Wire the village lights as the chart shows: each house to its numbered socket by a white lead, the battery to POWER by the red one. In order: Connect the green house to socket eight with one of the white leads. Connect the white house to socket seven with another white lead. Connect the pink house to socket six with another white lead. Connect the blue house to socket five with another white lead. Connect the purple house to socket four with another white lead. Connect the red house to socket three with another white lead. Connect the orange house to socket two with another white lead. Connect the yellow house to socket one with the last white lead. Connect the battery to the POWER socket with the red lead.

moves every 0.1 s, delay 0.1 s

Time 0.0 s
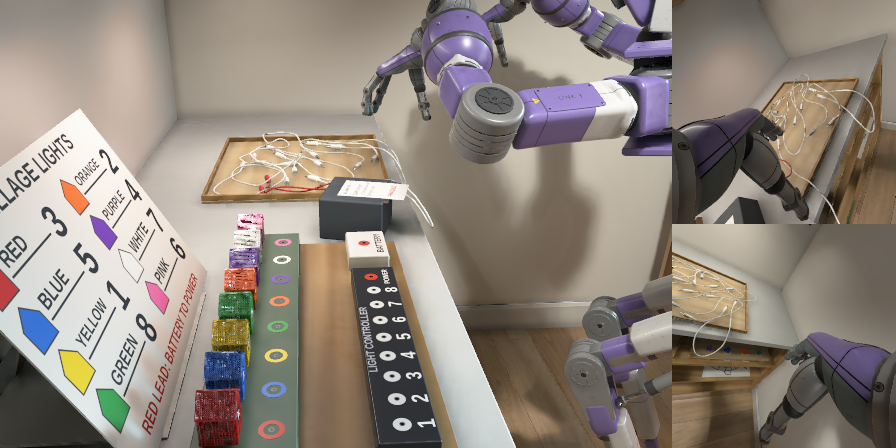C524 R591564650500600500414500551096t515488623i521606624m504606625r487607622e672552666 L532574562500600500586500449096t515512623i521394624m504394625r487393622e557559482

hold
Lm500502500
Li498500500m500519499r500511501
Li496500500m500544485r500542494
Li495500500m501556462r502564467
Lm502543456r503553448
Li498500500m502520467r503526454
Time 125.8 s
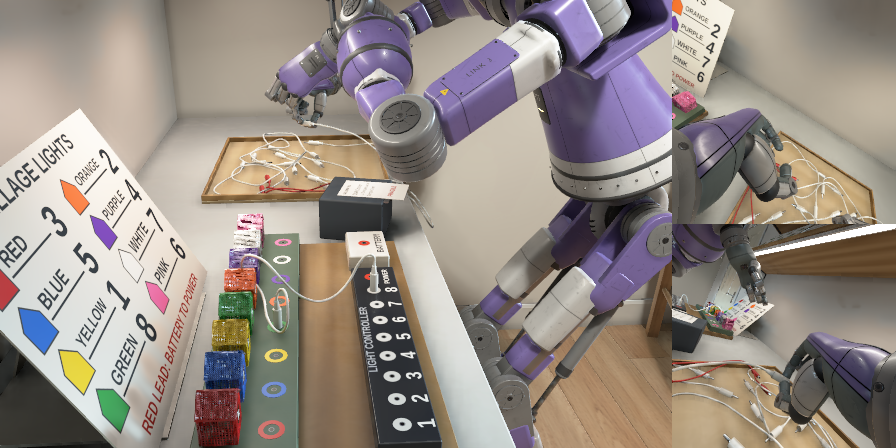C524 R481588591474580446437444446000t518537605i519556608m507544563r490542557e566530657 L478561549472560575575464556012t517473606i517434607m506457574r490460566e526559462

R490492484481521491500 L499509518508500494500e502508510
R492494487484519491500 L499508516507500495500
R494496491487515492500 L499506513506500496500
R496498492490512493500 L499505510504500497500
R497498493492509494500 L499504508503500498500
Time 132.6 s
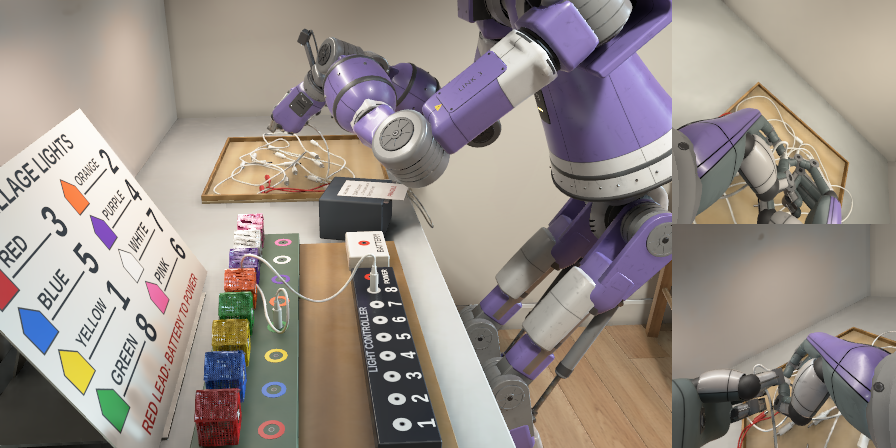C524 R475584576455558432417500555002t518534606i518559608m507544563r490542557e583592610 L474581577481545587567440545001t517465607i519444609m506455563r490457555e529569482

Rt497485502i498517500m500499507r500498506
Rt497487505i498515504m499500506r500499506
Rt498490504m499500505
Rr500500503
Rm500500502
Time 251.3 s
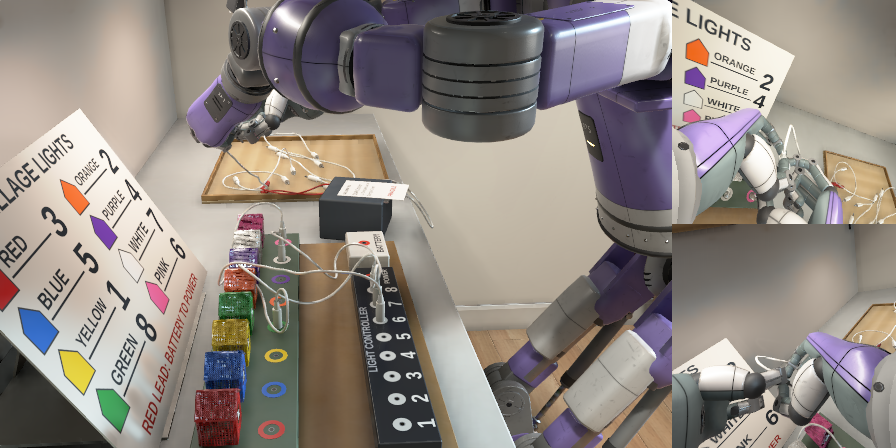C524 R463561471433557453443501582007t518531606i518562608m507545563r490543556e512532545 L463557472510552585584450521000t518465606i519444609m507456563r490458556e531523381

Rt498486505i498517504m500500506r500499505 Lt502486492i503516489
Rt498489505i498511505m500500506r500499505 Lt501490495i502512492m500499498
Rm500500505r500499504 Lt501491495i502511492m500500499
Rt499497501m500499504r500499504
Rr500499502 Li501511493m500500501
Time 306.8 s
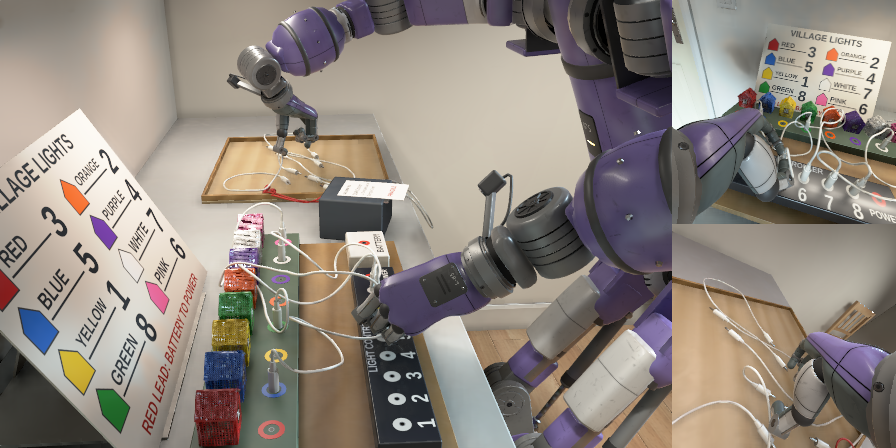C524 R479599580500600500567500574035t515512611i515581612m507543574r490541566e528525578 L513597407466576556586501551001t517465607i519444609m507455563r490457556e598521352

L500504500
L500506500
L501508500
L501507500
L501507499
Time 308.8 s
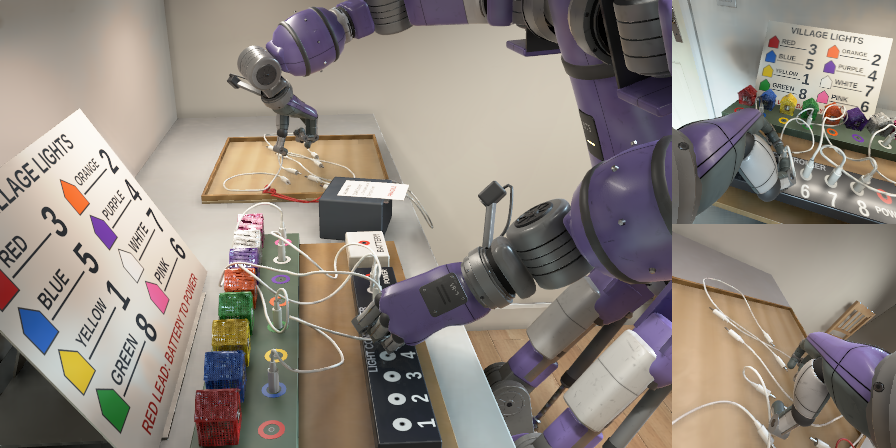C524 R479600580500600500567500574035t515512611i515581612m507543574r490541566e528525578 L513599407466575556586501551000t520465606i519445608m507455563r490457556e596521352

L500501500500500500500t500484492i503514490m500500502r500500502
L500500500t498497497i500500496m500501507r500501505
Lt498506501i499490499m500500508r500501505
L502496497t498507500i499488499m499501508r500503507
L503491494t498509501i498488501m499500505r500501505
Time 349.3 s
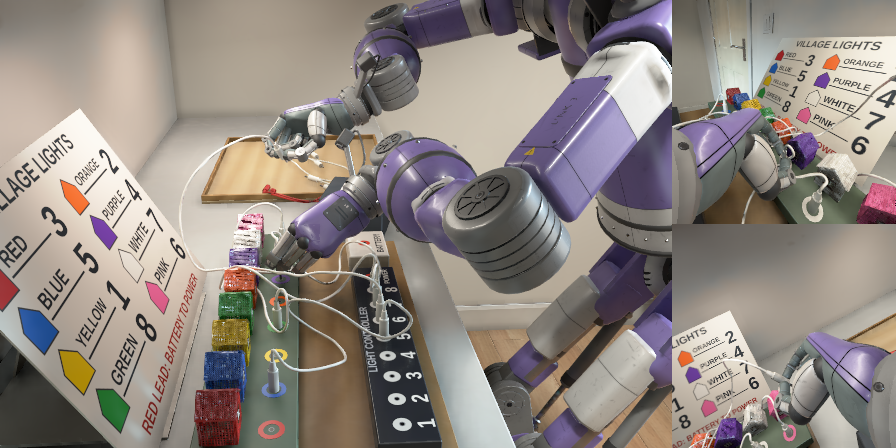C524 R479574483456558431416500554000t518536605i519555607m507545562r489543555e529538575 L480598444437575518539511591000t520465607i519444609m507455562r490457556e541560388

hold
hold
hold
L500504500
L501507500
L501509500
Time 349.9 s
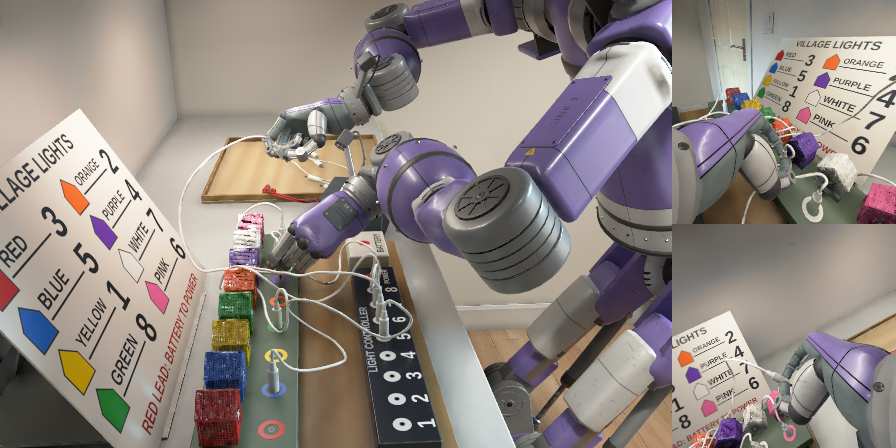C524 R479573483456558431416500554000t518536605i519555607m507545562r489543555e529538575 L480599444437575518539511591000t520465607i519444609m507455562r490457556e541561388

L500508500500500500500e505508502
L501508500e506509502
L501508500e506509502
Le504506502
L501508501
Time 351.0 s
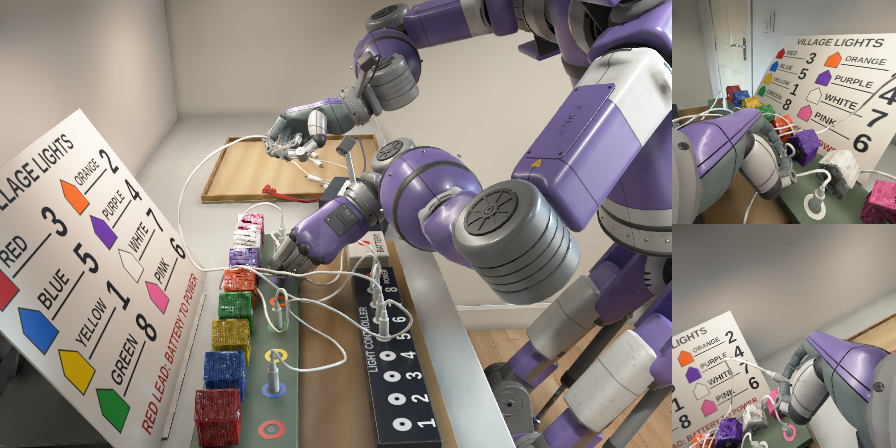C524 R479574483456558431416500554000t518536605i519555607m507545562r489543555e529538576 L480600444437575518539511591000t521465606i519444609m507455562r490457556e544564388

hold
L500501500
L500504500
L500506500
Rt502517492i505481484 L500509500
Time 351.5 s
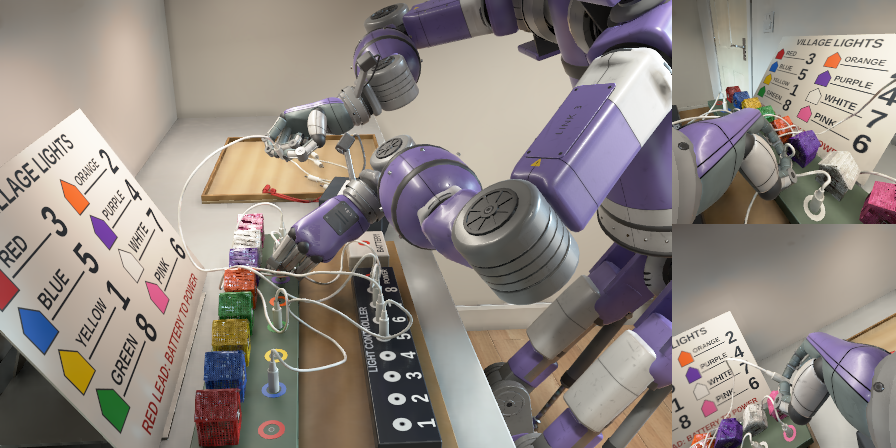C524 R479573483456558431416500554000t518536605i519555607m507545562r489543555e529538576 L480599444436575518539511591000t521465606i519444609m507455562r490457556e544564388

L501510500
L501510500
hold
L501510501t499479487i505521485
hold
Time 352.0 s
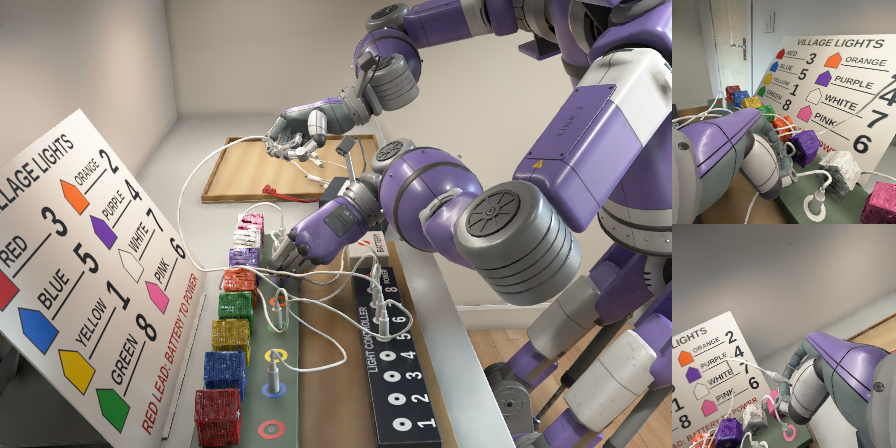C524 R479573483456558431416500554000t518536606i519555607m507545562r489543555e529538575 L479600443436574518539511591000t522464606i519444608m507455562r490457556e544564388

L502510501
hold
hold
hold
hold
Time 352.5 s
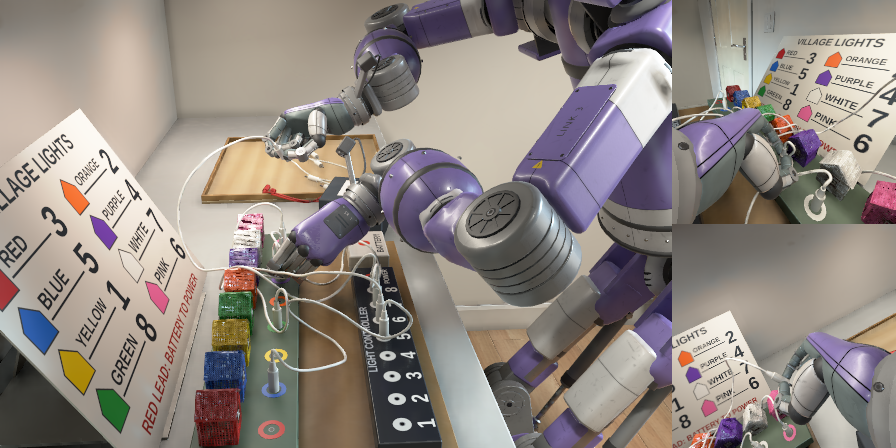C524 R479573483456558431416500554000t518536606i519555607m507545562r489543555e529538575 L480600443436574518539511591000t523464605i519444608m507455562r490457556e544564388

L500504500500500499500t497481489i504519487m500500501r500500501
L500501500500500500500t497491496i502509494m500501505r500501504
L500500500t496501500i500497498m500501506r500501507
Lt495506502i499492499m500502508r500500507
L500500500t495506502i499492500m500500507r500501506
L500498500500500499500t495505500i499493500r500501504
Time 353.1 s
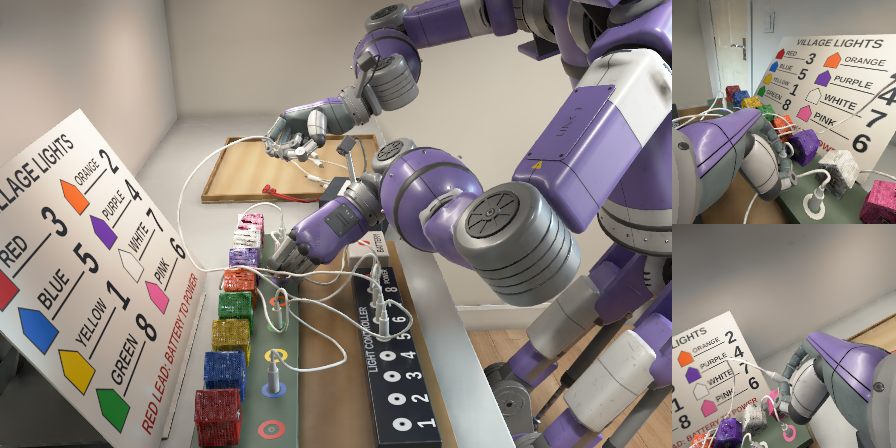C524 R479573483456558431416500554000t518536606i519555607m507545562r489543555e529538576 L480600444436574518539511591005t520468607i518439607m507457570r490458563e544564388

Li500498500m499499503r500502503
L500499500500500499500
Rt501517492i505480483 Lt501499500
hold
hold
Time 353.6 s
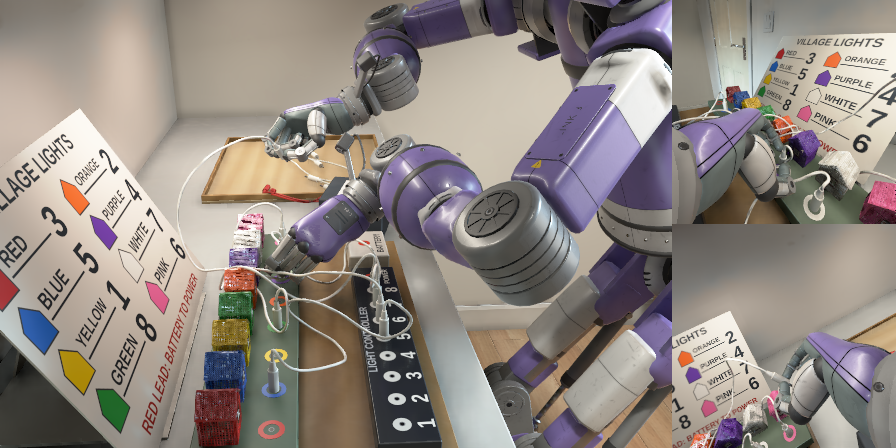C524 R479573483456558431416500554000t518536606i519555607m507545562r489543555e529538576 L480599444437575518539511591010t517471607i518435607m506456574r490460566e544564388

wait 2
Lt500497500i500503501
Lt500496500i500504501
Lt500496500i500505500
Lt500497500i500506500
Li501506500
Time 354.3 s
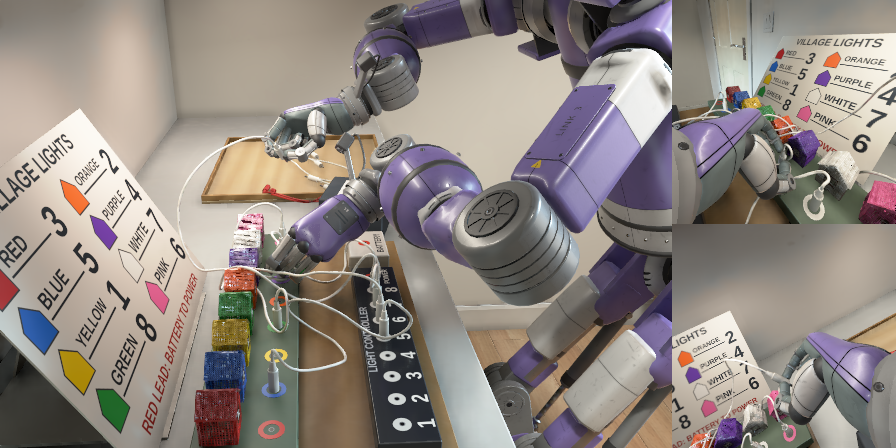C524 R479573483456558431416500554000t518536606i519555607m507545562r489543555e529538576 L480599444437575518539511591005t517468607i518439608m506456574r490460566e544564388

Lt500497500i501505500
Lt500497499i500500499
Lt500497498i500504498r500500499
Lt501490494i502511493m500500498r500500498
Lt502483490i504518489m500500497r500500497
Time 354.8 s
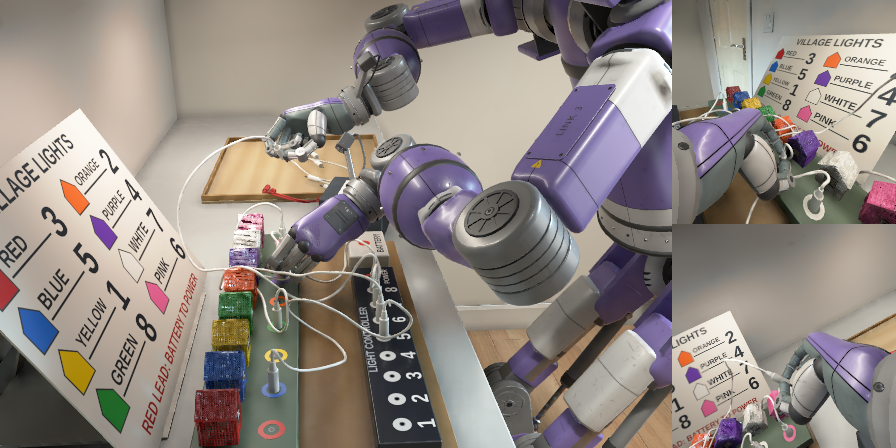C524 R479573483456558431416500554000t518536606i519555607m507545562r489543555e529538576 L480599444437575518539511591003t518467607i518441609m506456574r490460566e544564388

Lt503479487i505521486m500500497r500500497
Lm500500497r500500497
Lm500500497r500500497
Lt502479487m500500497r500500497
Li505521485m500500497r500500497
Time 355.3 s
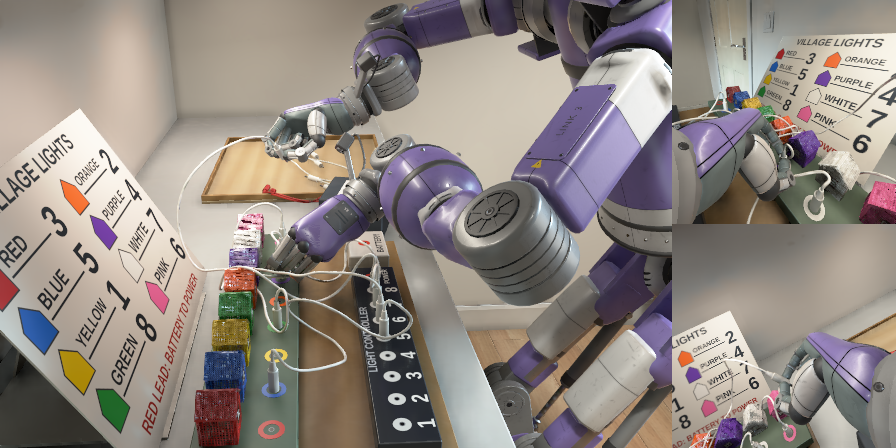C524 R479573483456558431416500554000t518536606i519555607m507545562r489543555e529538575 L480599444437575518539511591001t519466606i519444608m506456569r490460562e544564388

Lm500500497r500499497
Lt502479487m500500497r500499497
Lm500500497
L499500501r500499498
Lm500499498
Lr500499499
Lr500498499
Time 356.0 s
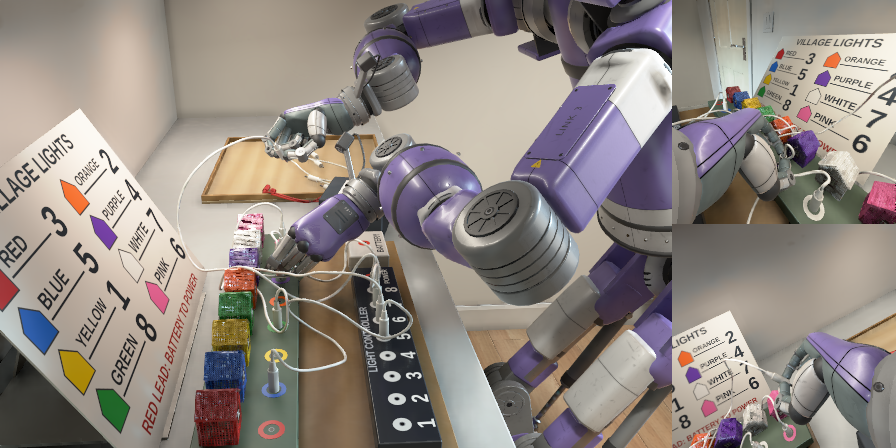C524 R479573483456558431416500554000t518536606i519555607m507545562r489543555e529538576 L480599444437575518539511591001t519465606i518444609m506456563r490458556e544564388

L500502500e498498500
L500505500t502478486
L500507500
L501509500
L501509500
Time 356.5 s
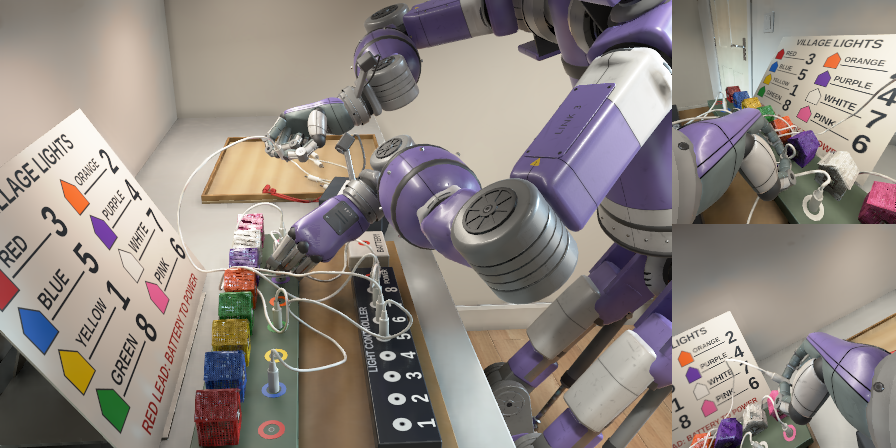C524 R479573483456558431416500554000t518536606i519555607m507545562r489543555e529538576 L480599444436575518539511591001t520465607i519444608m506455563r490456555e543564388

L500510500
L500509500
hold
hold
L501508501
hold
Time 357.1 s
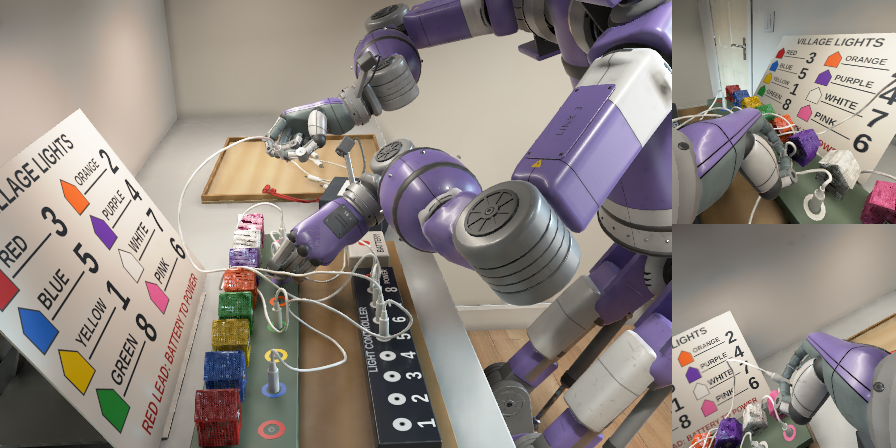C524 R479573483456558431416500554000t518536606i519555607m507545562r489543555e529538576 L479600444436574518539511591000t522464606i519444607m506455563r490456555e544564388

hold
L501502501
L502497501
L501497501
hold
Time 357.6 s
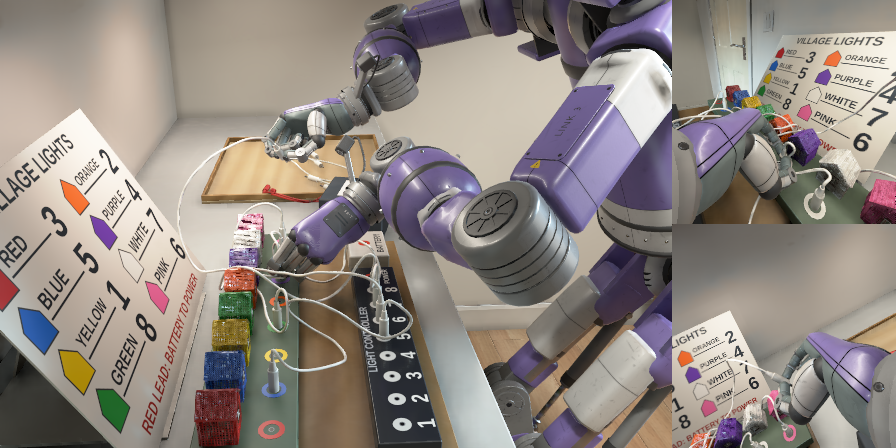C524 R479574483456558431416500554000t518536606i519555607m507545562r489543555e529538576 L480600444437575518539511591000t521464606i519444608m506455563r490456555e544564388

L501502500t499481488i505520486
L501504500t498485492i503516490m500499499
L501507500t498486492
L501509500t499484491i504517489
L501510500t499482489i504519487
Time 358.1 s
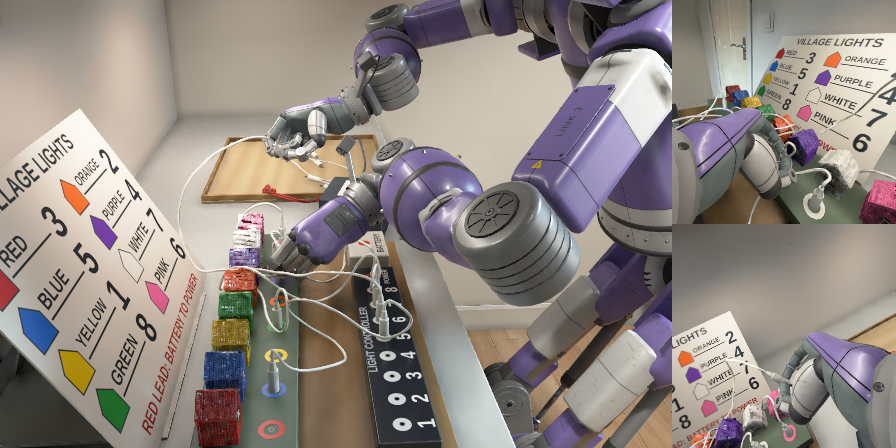C524 R479573483456558431416500554000t518536606i519555607m507545562r489543555e529538576 L480600444436574519539511591000t521464606i519444608m506454562r490456555e544564388

L502510500t499480488i504521486m500501500
L502509500t499480487i505522485
L502509500
L502509500
Ri505480481
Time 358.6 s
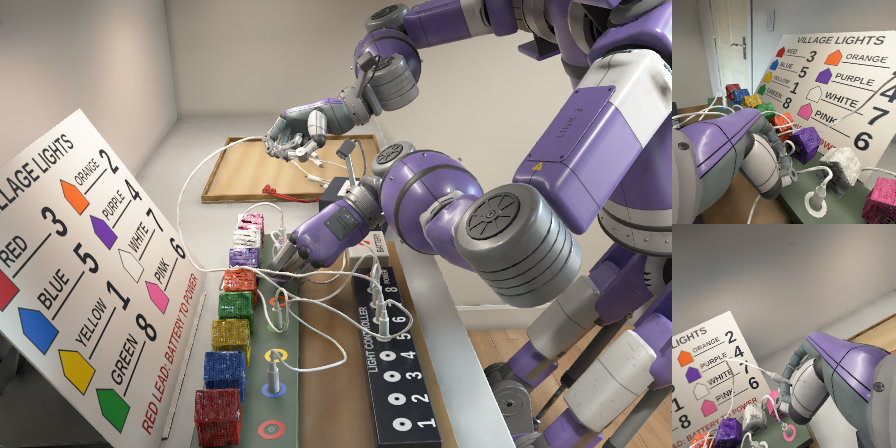C524 R479574483456558431416500554000t518536606i519555607m507545562r489543555e529538576 L480601444436575518539511591000t522464605i519444609m506455562r490456555e544565388

hold
hold
hold
L501503500t499483489i504519486m500500502r500501501
Re503505501 L500501500500500500500t498492496i502508493m500501505r500502504e498497500
L500500501t496504501i499495498m500499508r500502506
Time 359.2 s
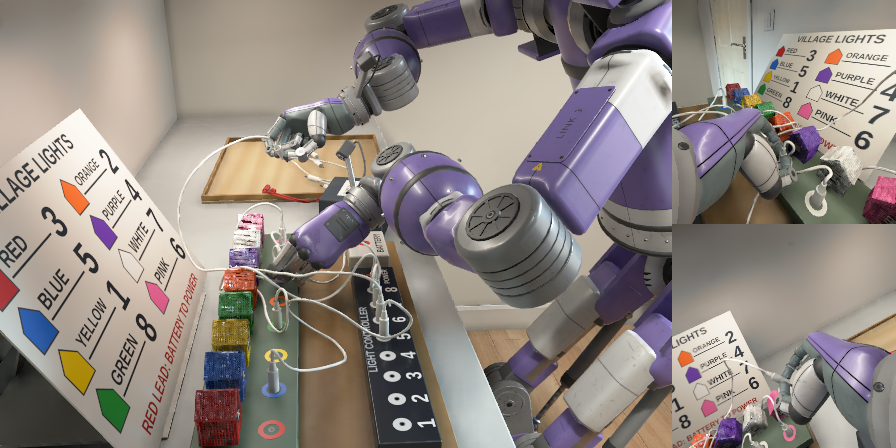C524 R479573483456558431416500554000t518536606i519555607m507545562r489543555e529539576 L480601444436575518539511591000t522464605i519444609m506455564r490457556e544565388

Re504507501 L501499500t496508500i499490499m500501509r500503508
L507492498t495509501i498489500m500502505r500502507
L513482495t496509501i499492500m500501504r500501505
L519466495t498504501i499497500m500500502
L520454497502502499500t500501500i500501500m500499502e497486488
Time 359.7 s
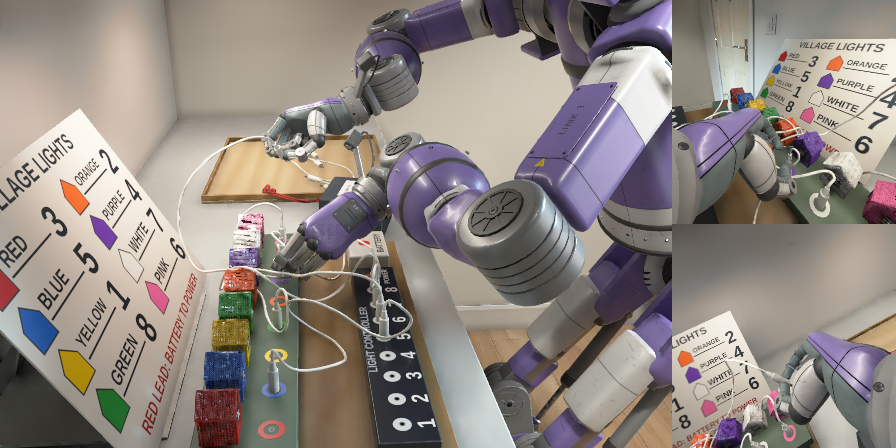C524 R479573483456558431416500554000t518536606i519555607m507545562r489543555e530540576 L484596443436575518539511591014t517474606i517432607m506457573r490460566e545563387

L511451507509506496500e494481486
L501455518517511493500t501499500i500501500e495481488
L494460526522515491500e498483489
L491466529524517491500e499485489
L489468531525517490500
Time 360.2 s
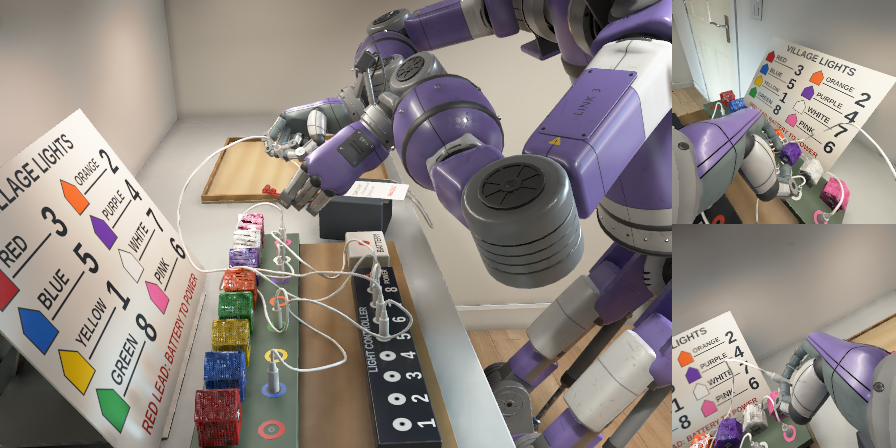C524 R479573483456558431416500554000t518536606i519555607m507545562r489543555e530540576 L487574451449572546553485583013t517473606i517433608m506456574r490460566e543555381

L488469532526517490500
L488472534525517491500
L487478537524516492500
L488494538516510495500e489506517
L490508537507505497500
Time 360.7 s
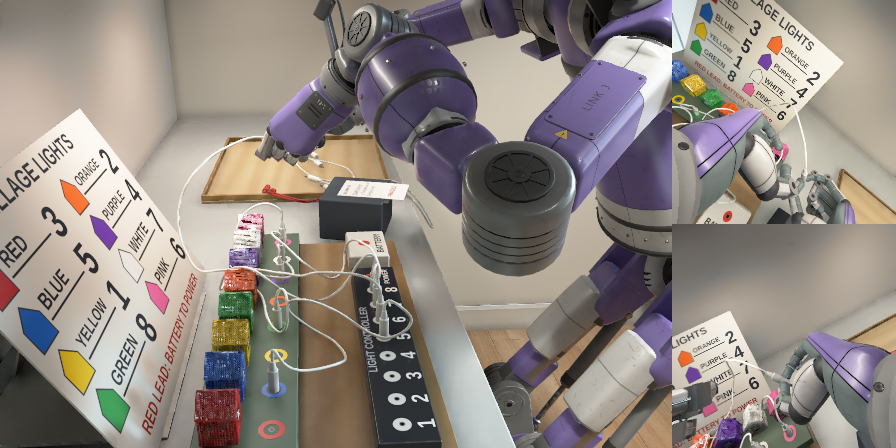C524 R479573483456558431416500554000t518536606i519555607m507545562r489543555e530541576 L481560472478549584567445550013t517473607i517433608m506456574r490460566e540553383

L494511525502501499500
hold
hold
hold
hold
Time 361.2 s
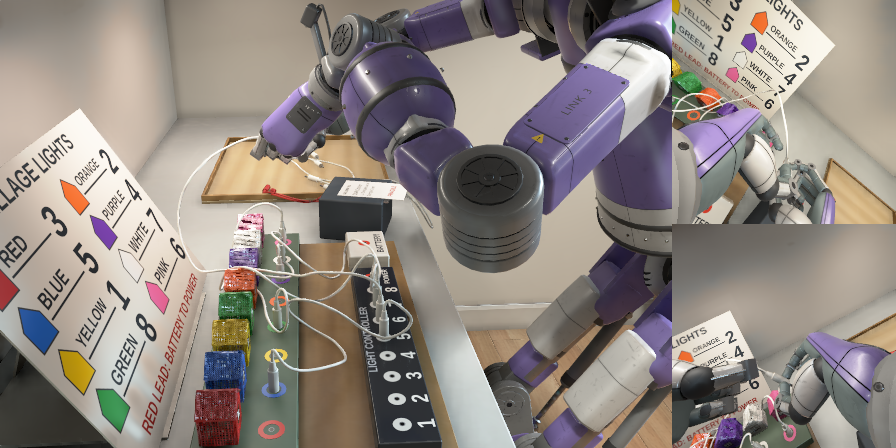C524 R479573483456558431416500554000t518536606i519555607m507545562r489543555e530541576 L480562478480548585567444548013t517473607i517433608m506456574r490460566e537555388

hold
L497512508504499500500
L496523514508498500500
L496523514507498500500
L497514509
L499506505
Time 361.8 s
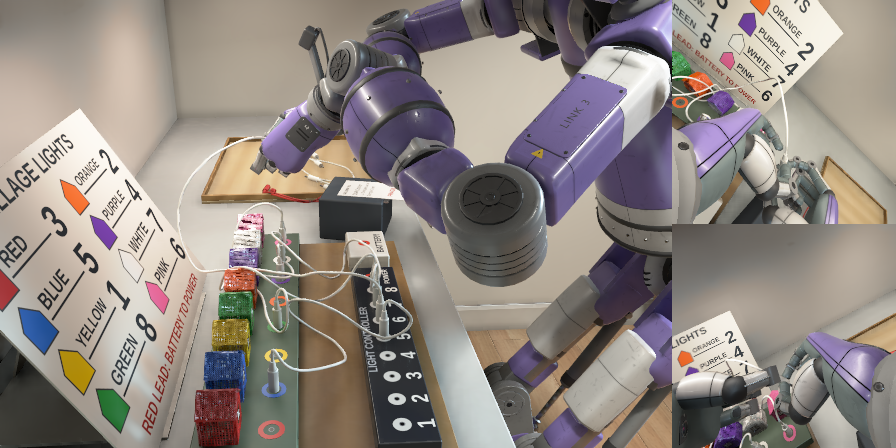C524 R479574483456558431416500554000t518536606i519555607m507545562r489543555e530541576 L478569482478542588566440545013t517473607i517433608m506456574r490460566e539561390

hold
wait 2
L500500500t500496500i500505500
hold
Lt500496500i501505500
Lt500497500i501505500
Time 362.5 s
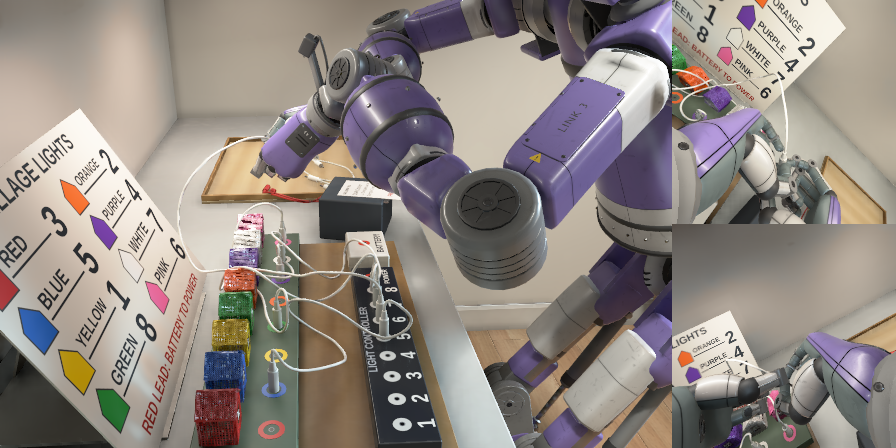C524 R479573483456558431416500554000t518536606i519555607m507545562r489543555e530541576 L478570484478541588566440545009t517471607i518436608m506456574r490460566e540562391

Li501505500
Lt500498500i500505500
Li500505500
Lt500502500i500505500
Li501505500
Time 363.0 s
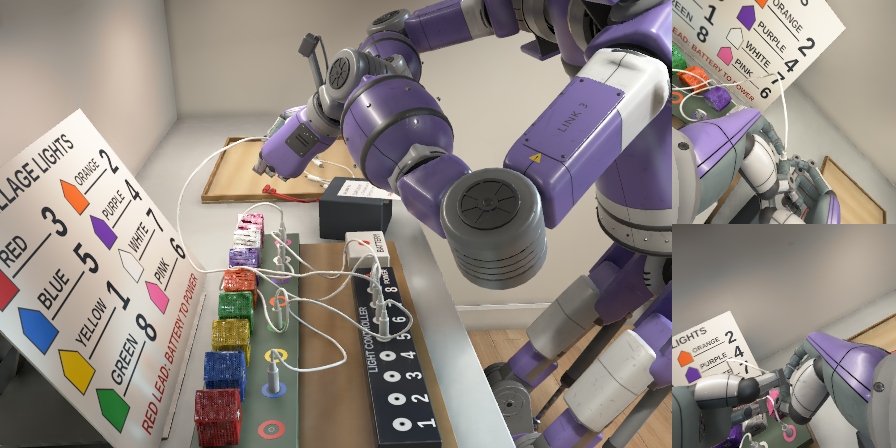C524 R479574483456558431416500554000t518536606i519555607m507545562r489543555e530541576 L478570484478541588566440545003t517467607i518443608m506456574r490460566e539562391

Lt501496498i501503498
Rt502516493 Lt501487494i502510493m500500498r500499498
Lt502479489i503516488m500500497r500500497
Lt502479488i504518486
Lt503478487i505520485m500500497r500500497
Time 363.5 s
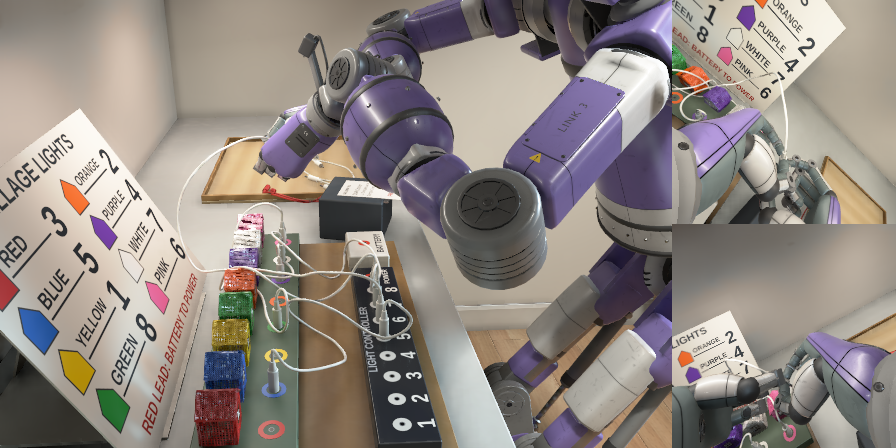C524 R479573483456558431416500554000t518536606i519555607m507545562r489543555e530541576 L478570484478541588566440545001t517467606i519445608m506456572r490459564e539562391

Lm500500497r500500497
Lm500500497
Lm500500497r500500497
Le501504503
Lm500500497r500499497e506515510
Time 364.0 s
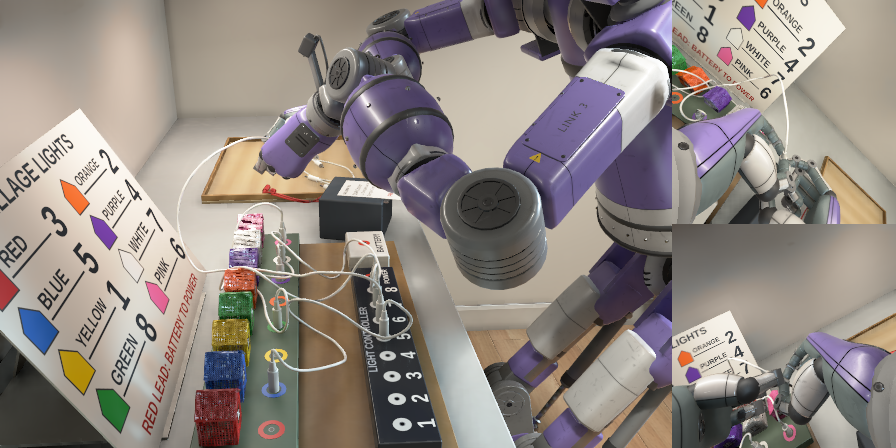C524 R479574483456558431416500554000t518535606i519554607m507545562r489543555e530541576 L478570484478541588566440545000t518466607i519445608m506456568r490460560e539562391

Le510525518
Lm500500497r500499498e513528523
Le513528526
Rt501512495i503486489 Le512523525
Rt500503499i501496498 Lm500499499r500499499
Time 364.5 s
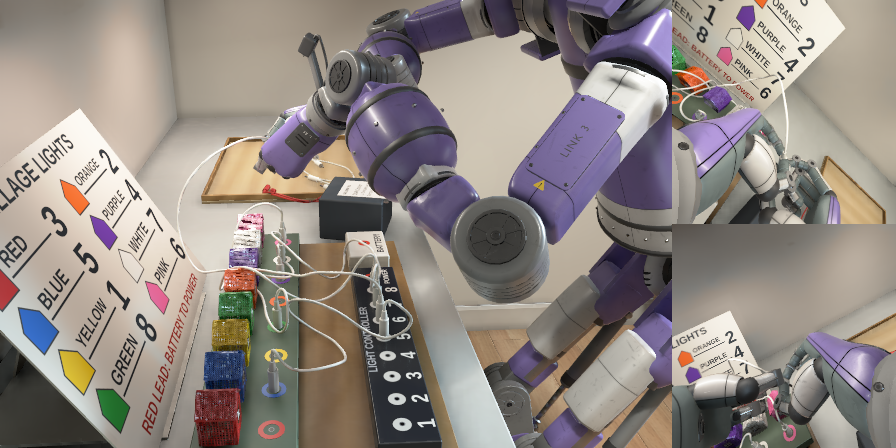C524 R479573483456558431416500554000t518535606i519554607m507545562r489543555e530541576 L478570484478541588566440545000t518466607i519445609m506456564r490459557e544573400

Rt500499500i500501500
Rt500498500i500501500
Rt500498500i499502499
Rt500497501i499502499
Rt500493500i499509499m500499503r500499502
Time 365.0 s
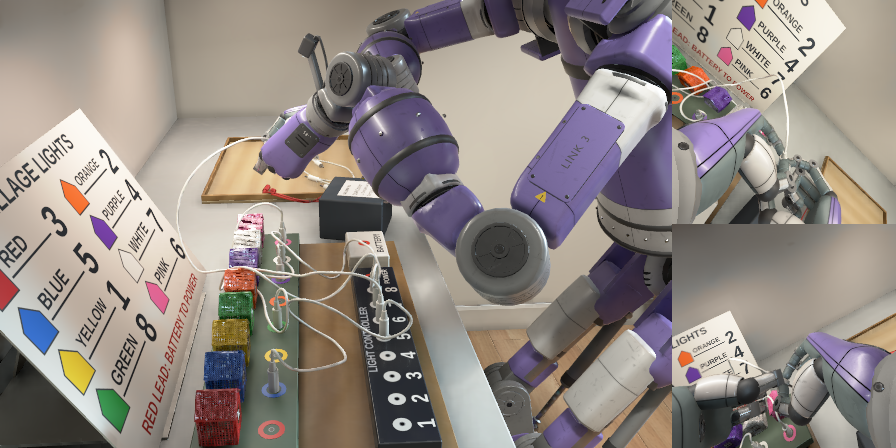C524 R479573483456558431416500554003t518533606i519556608m507545562r489543555e530541576 L478570484478541588566440545001t518466607i519445609m506455563r490458556e546576403

Rt499487499i499514500m500499506r500499505
Rt497486501i498517501
Rt497485507i497517505m500500506r500499505
Rt498491505m500500506r500499505
hold
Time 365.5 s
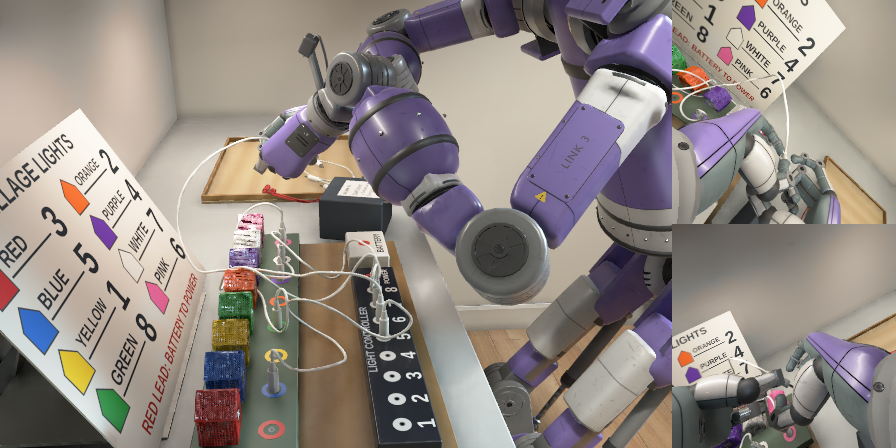C524 R479573483456558431416500554030t515515611i516578610m507544570r489542561e530541576 L478570484478541588566440545001t518466607i519445609m506455563r490458556e546576403

Rt500499499m500499503r501499504
hold
hold
hold
R502497505 L498499496500501500500
R509488518500501500500 L494498483501503500500
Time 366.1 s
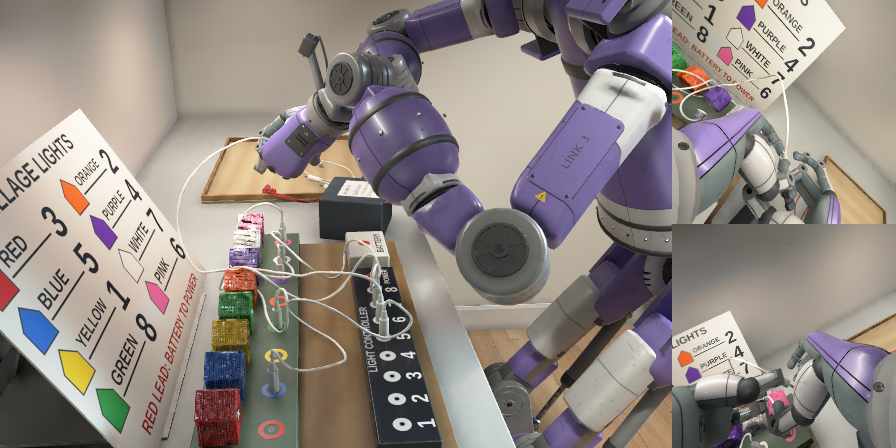C524 R479573483456558431416500554034t515512611i515581612m507543574r490541566e530541576 L478570484478541588566440545001t518466607i519445609m506455563r490458556e546576403

R511483533501505497500 L494499471502508501500
R500491546503514491500e515481521 L508503470504517502500
R488503553505523486500e506483511 L523505473506525503500
R484509555506528483500e500486504 L532506472509527506500
R488510557507529482500 L535506468512524509500
